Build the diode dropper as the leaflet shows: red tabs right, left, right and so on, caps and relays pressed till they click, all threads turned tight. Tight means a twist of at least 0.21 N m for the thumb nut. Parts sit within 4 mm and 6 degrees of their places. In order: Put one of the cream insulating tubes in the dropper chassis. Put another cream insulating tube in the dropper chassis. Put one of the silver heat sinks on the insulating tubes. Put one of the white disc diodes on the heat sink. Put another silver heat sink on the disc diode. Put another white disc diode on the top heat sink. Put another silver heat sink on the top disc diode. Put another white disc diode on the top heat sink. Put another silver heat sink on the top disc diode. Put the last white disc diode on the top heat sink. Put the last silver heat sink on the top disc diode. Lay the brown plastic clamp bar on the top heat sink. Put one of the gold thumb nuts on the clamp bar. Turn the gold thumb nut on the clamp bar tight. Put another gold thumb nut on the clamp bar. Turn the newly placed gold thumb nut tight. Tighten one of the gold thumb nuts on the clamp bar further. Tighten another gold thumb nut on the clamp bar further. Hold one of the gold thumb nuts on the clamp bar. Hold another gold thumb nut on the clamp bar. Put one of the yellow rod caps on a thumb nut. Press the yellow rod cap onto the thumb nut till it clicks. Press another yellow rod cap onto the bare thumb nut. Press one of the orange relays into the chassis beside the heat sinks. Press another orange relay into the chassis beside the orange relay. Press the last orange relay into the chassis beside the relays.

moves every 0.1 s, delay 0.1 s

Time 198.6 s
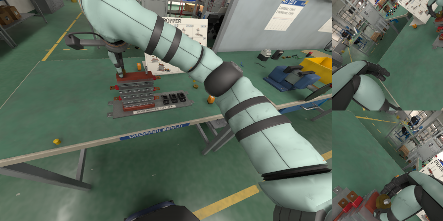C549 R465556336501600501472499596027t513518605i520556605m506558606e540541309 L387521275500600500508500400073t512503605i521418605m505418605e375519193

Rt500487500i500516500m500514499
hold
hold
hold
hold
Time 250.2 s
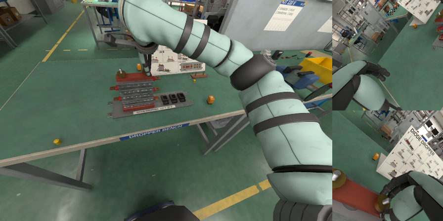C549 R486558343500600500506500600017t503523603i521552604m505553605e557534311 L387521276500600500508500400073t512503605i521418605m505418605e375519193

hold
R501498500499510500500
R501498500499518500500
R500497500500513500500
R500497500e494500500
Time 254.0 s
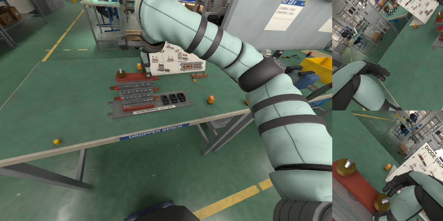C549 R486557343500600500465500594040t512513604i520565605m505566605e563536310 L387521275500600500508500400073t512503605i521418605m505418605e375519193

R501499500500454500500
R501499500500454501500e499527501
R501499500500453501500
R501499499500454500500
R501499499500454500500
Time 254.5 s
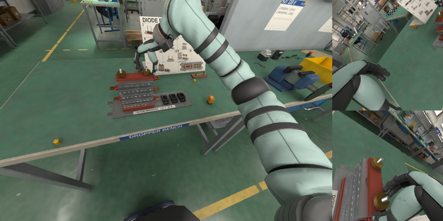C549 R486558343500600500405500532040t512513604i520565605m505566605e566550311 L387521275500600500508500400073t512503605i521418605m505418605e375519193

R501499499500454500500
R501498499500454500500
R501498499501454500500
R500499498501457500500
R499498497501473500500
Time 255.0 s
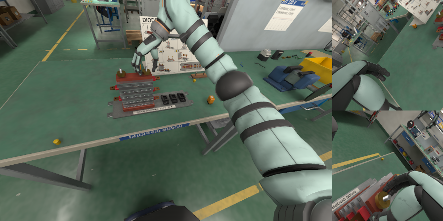C549 R486558343499600500415499447040t512513604i520565605m505566605e552547311 L387521275500600500508500400073t512503605i521418605m505418605e375519193

R499498496
hold
hold
R502499499500500499500
hold
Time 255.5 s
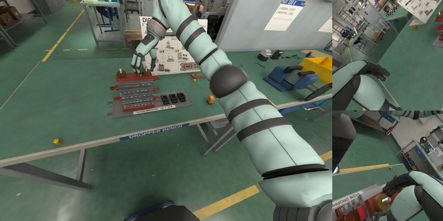C549 R485557342499600500424500435040t512513604i520565605m505566605e546543311 L387521275500600500508500400073t512503605i521418605m505418605e375519193

hold
R501498498t500503500i500497500m500497500
R501498498t500505500i500495500m500495500
R501498498500501500500m500495500
Rt500504500i500496500m500495500
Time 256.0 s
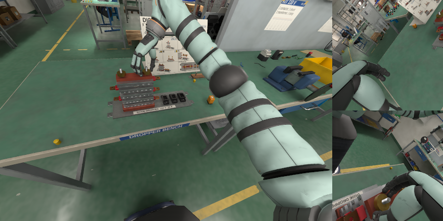C549 R485557342500600500424500435034t512516604i520562605m505562605e545543311 L387521275500600500508500400073t512503605i521418605m505418605e375519193

Rt500504500i500496500m500495500
Rt500499500i500496500m500495500
Ri500496500m500495500
Ri500496500m500495500
Ri500496500m500495500
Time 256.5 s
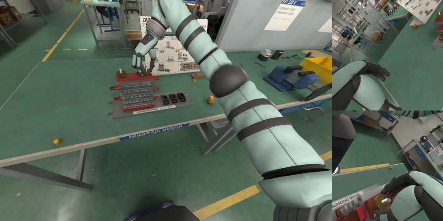C549 R485557342500600500424500435027t512516604i520556605m505555605e546543311 L387521275500600500508500400073t512503605i521418605m505418605e375519193

R502499499i500496500m500494500
Ri500496500m500500499
Rt501511498i499496499m500495497
Rt502523494i498491497m500490495
Rt504534488i497485494m499484492
Rt503526492i498487495m499487494
hold
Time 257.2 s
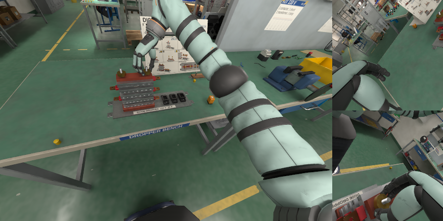C549 R485557342500600500424500435020t512520604i520554605m504551605e546543311 L387521275500600500508500400073t512503605i521418605m505418605e375519193

Rt502522493i499488495m501489495
Rt503524492
hold
Rt503527490i497486495m499487494
Rt503530488i497485494m499485492
Rt503531487i497484494
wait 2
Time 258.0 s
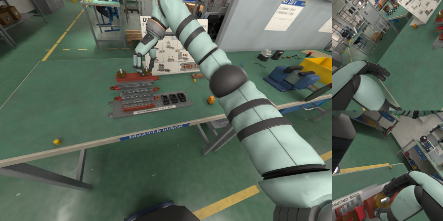C549 R485557342500600500424500436020t513520604i521553605m508551605e546543310 L387521275500600500508500400073t512503605i521418605m505418605e375519193

hold
Rt504531487
Rm497490496
hold
hold
Rt504530488
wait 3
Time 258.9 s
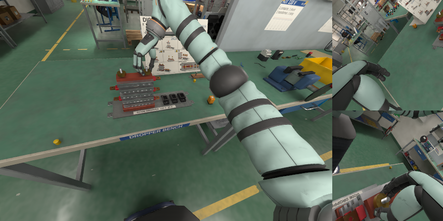C549 R485557342500600500424500435020t513520604i521554605m507552605e546543310 L387521275500600500508500400073t512503605i521418605m505418605e375519193

hold
R502498498501511500500
R502498498500523500500
R502498498500527501500e518517502
R501499499500526501500
R501499499500516500500
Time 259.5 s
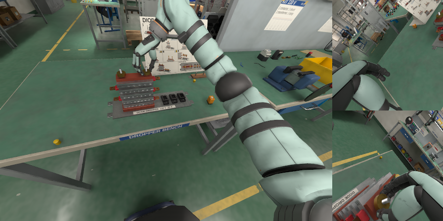C549 R485558342500600500407500463019t508521603i521553605m508553606e552548311 L387521275500600500508500400073t512503605i521418605m505418605e375519193

R501498499
hold
hold
R501498499500514500500
R501498500500526500500
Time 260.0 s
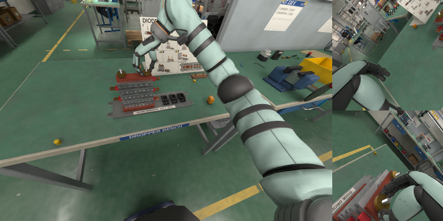C549 R485558343500600500403500474019t506521603i521552605m508553606e555550312 L387521276500600500508500400073t512503605i521418605m505418605e375519193

R501498500500519500500
R501498499
hold
hold
R501498499501510500500
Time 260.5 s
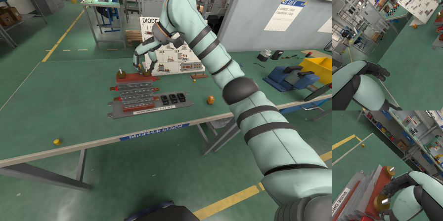C549 R485558343500600500400500495018t504522603i521552605m508553606e560551311 L387521276500600500508500400073t512503605i521418605m505418605e375519193

R501498500501519500500
R501498500500514500500
R501498499
hold
hold
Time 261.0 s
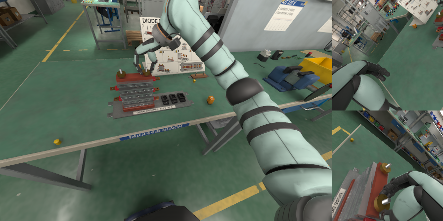C549 R485558343500600500401500513018t505522603i521552605m508553606e563551311 L387521276500600500508500400073t512503605i521418605m505418605e375519193

Rt516528489
R501498499501508500500t518528489m498489495
R501498499500525500500
R501498500500529500500m497489496
R501498499500517500500i497488495m497490496
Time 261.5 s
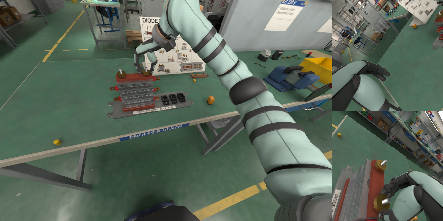C549 R485558343500600500406500535018t504522603i522552605m508553606e565550311 L387521276500600500508500400073t512503605i521418605m505418605e375519193

Rt518526490
hold
hold
R498498495500514500500
R498498495500529500500e500492500
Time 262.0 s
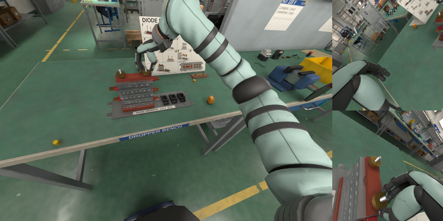C549 R485558344500600500411500546014t507525603i522554605m505549604e566549310 L387521275500600500508500400073t512503605i521418605m505418605e375519192

R498497495500534500500e498488500
R497497495500535500500e494484500
R497497495500535500500
R496497495500532500500
R494497494501520500500t518519491
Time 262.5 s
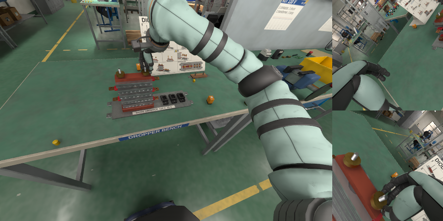C549 R486558344500600500461500592004t506531601i521552604m505544602e565539310 L387521275500600500508500400073t512503605i521418605m505418605e374519192

hold
R493496495
Rt517512494
hold
Rt513511495i498491497
Rt507504498i499496499m500501500
Rt500499500i500501500
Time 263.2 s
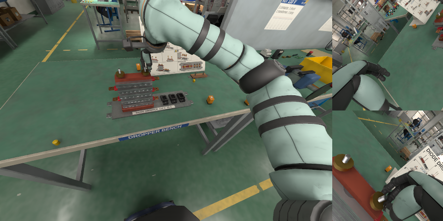C549 R486558344500600501467499594000t507537599i521551604m505544602e564537310 L387521275500600500508500400073t512503605i521418605m505418605e374519192

Rt501497500i500501500m500503501
Rt503496500i500502500m500503501
Ri500502500m500503501
Rt507493502i500505500m500507500
Rt511482506i500511501m500517502
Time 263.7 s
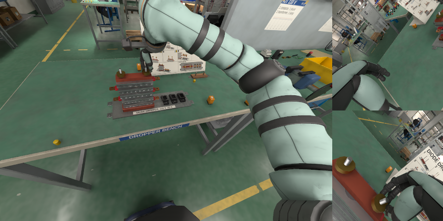C549 R486558344500600501467499594005t501534598i521554604m505548603e564537310 L387521275500600500508500400073t512503605i521418605m505418605e374519192

Rt513476507i499512501m500517502
Rt515473507i499507501m500512502
Rt519470505i499503500
Rt522468504
Rt524466502
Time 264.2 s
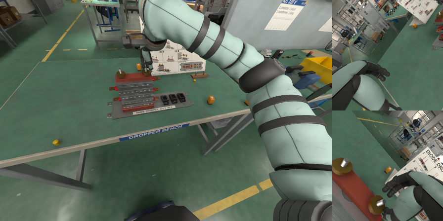C549 R486557345500600501467499594024t503528600i520565605m505565605e564537309 L387521275500600500508500400073t512503605i521418605m505418605e374519192

R496502491t526465501
Rt526464500
Rt525463499
Rt524461498
Rt522459497
Rt522457496
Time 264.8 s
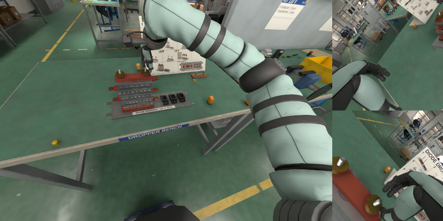C550 R487556345500600501466499594027t507526603i520565605m505565605e564536309 L387521275500600500508500400073t512503605i521418605m505418605e374519191

Rt521455495
R494504487499499500500t521456495
R494504487499484500500t520457495
R495505487499464500500t520458495
R497504488499453501500t520459496
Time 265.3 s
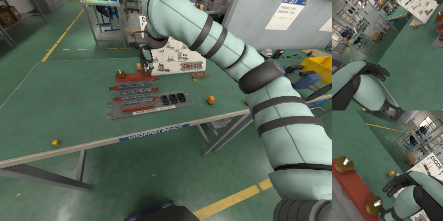C550 R486556344501600499450501586040t508512605i520565605m505565605e565538309 L387521275500600500508500400073t512503605i521418605m505418605e375519191

R500499496500451501500t502503499
R501501502500451501500t491521503e490524502
R501502503500451501500t490524503
R501500501500451500500t494516501
R501497499500451500500t497508500
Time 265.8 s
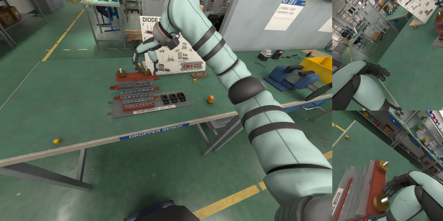C549 R485557343500600500401500511045t515507604i520566605m505565605e564550311 L387521276500600500508500400073t512503605i521418605m505418605e375519193

R501497498500451500500
R501498498500453500500
R501499497501468500500
R500500495501487500500
hold
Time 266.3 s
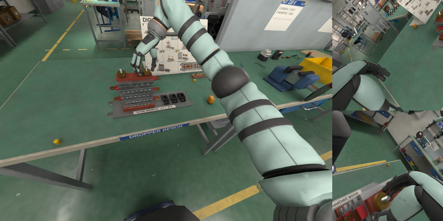C549 R485557343500600500420500439040t513513604i520566605m505565605e548544311 L387521275500600500508500400073t512503605i521418605m505418605e375519193

hold
hold
hold
R501499498500501500500t500501500i500498500m500498500
R501499498t500504500i500495500m500495500
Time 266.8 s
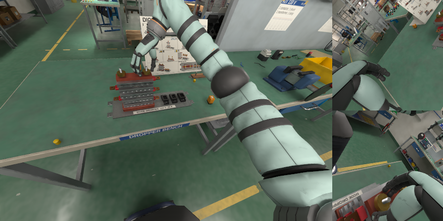C549 R485557342500600500420500439040t513513604i520565605m505565605e547544311 L387521275500600500508500400073t512503605i521418605m505418605e375519193

hold
R501498499t500504500i500495500m500495500
Rt500504500i500495500m500495500
Rt500504500i500495500m500495500
Rt500499500i500495500m500495500
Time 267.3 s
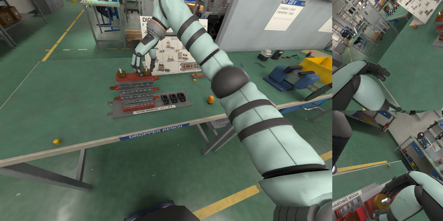C549 R485557342500600500420500440029t513516605i520558605m505558605e547544311 L387521275500600500508500400073t512503605i521418605m505418605e375519193

Ri500495500m500495500
Ri500495500m500495500
Ri500499500m500495500
Rt500502500i499499500m500499500
Rt501516497i499493498m500495497
Rt502528492i498487495m500489494
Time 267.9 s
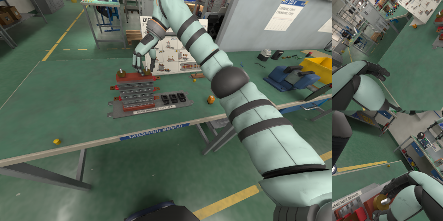C549 R485557342500600500420500440026t513515605i520554606m505552606e547544311 L387521275500600500508500400073t512503605i521418605m505418605e375519193

Rt503535486i497482492m499484491
Rt503533487i497483493
Rt505533487i497481493m499483492
Rt509532487
Rt510532488
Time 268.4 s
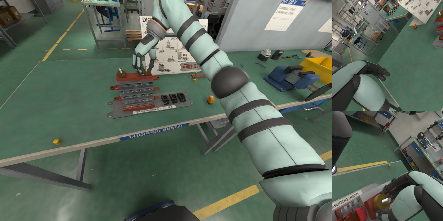C549 R485557342500600500420500439019t509520604i521552605m504551604e547544311 L387521275500600500508500400073t512503605i521418605m505418605e375519193

Rt511532487
Rt511532487m499485492
Rt511532487
Rt511532487
hold
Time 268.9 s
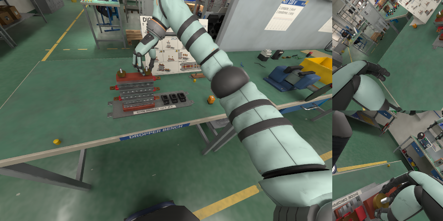C549 R485557342500600500420500439016t512520604i523552606m501545603e547544310 L387521275500600500508500400073t512503605i521418605m505418605e375519193

hold
hold
hold
hold
R503499497500512500500
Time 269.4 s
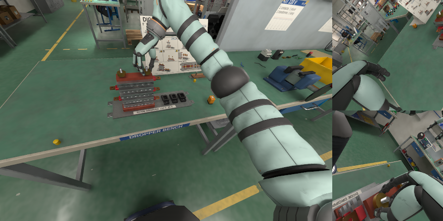C550 R485557342500600500420500439016t513520604i523552606m501544602e547544310 L387521275500600500508500400073t512503605i521418605m505418605e375519192

R502499497500524500500
R502498497500527500500
R502498497500526501500e516513501
R502499497500517501500
hold
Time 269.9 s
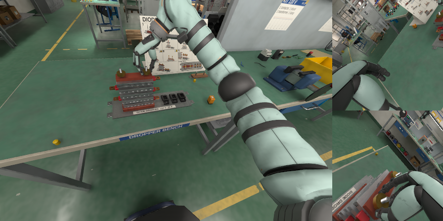C550 R485557342500600500404500472016t510520604i524552606m501545602e555548311 L387521275500600500508500400073t512503605i521418605m505418605e375519192

hold
hold
R501498497
R501498497500506500500
R501499497500520500500
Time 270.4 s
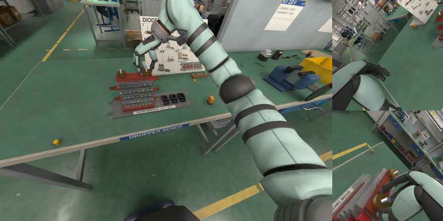C549 R485558343500600500403500476015t509521604i524552606m501546602e557549311 L387521275500600500508500400073t512503605i521418605m505418605e375519192

R501499498500531500500
R501498498500535500500t514530488
R501498499500536500500t519528489i493483493
R501498497500535500500t521526490m502492496
R501498495501530500500t521523491m501496498
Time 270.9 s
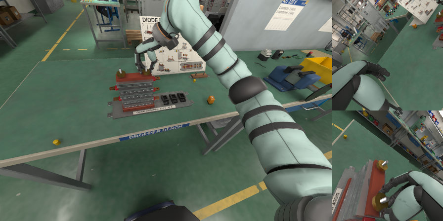C550 R485558343500600500404500528010t505524602i524551606m502542601e565549310 L387521275500600500508500400073t512503605i521418605m505418605e375519192

R500498494501516500500t521520492m501498498
R499498494500505500500t520513496m501498499
hold
R499498493500501500500
Rt519513496
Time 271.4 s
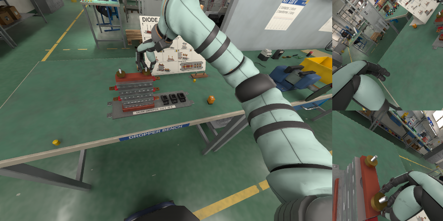C550 R485558344499600500415500552007t504527602i523552606m502542601e568547310 L387521275500600500508500400073t512503605i521418605m505418605e375519192

R498498493t520513496
Rt511508498i496489496m500499499
Rt502501500i500498500m500499500
Rt500499500i500501500m500501500
Rt501499500i501502500m500502500
Rt502499500i500502500m500502500
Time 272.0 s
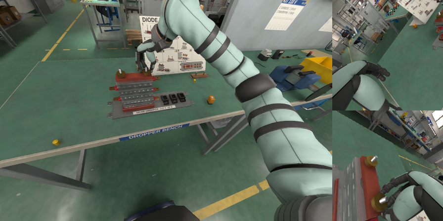C550 R485557343499600500415499553011t501525602i523553606m502543602e568547310 L387521275500600500508500400073t512503605i521418605m505418605e375519192

Rt503499500i500502499m500501499
Rt507493501i500508499m499509501
Rt510487502i498511499m502519502
Rt512486502m503522502
Rt512489501i497505500m504513502
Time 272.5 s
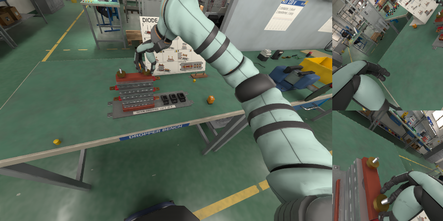C549 R485558343500600500415500553028t506517603i523561605m501554603e568547311 L387521275500600500508500400073t512503605i521418605m505418605e375519193

Rt504498501m503503501
Rt499503500
Rt497505500
hold
hold
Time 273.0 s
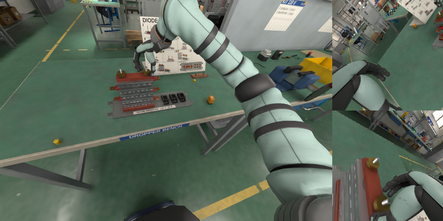C549 R485558343500600500415500553042t513511604i520566605m505566605e568547311 L387521276500600500508500400073t512503605i521418605m505418605e375519193

hold
R502499499500494500500
R502499499500478500500e490511502
R501498499500464500500
R501499500500459500500
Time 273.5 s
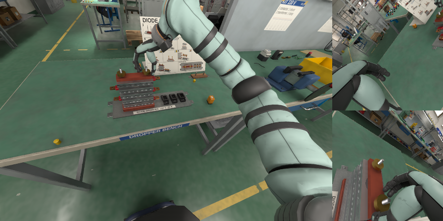C549 R485558343500600500405500532041t513513604i520566605m505566605e566549311 L387521275500600500508500400073t512503605i521418605m505418605e375519193

R501499499500459500500
R501498499500459500500
R501498499501460500500
R501498499501460500500
R501498498500466500500
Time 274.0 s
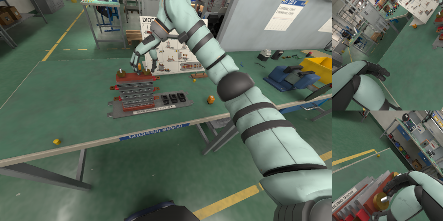C549 R485558343500600500410500456041t513513604i520566605m505566605e554547311 L387521275500600500508500400073t512503605i521418605m505418605e375519193

R501499496500482500500
R502499496501495499500
hold
R503498498
hold
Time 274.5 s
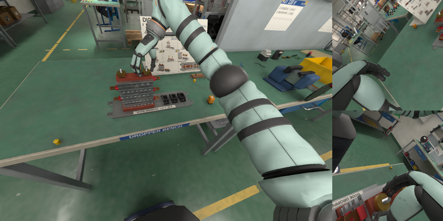C549 R485558342500600500424500435041t513513604i520566605m505566605e546543311 L387521275500600500508500400073t512503605i521418605m505418605e375519193

hold
hold
R501498499t500504500i500496500m500496500
R501498499500500501500i500495500m500495500
Rt500504500i500495500m500495500
Rt500504500i500495500m500495500
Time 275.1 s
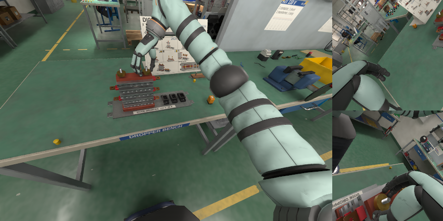C549 R485557342500600500424500435034t513516604i520562605m505562605e546543311 L387521275500600500508500400073t512503605i521418605m505418605e375519193

Rt500504500i500495500m500495500
Ri500495500m500495500
Rt500499500i500495500m500495500
Ri500495500m500495500
Ri500495500m500495500
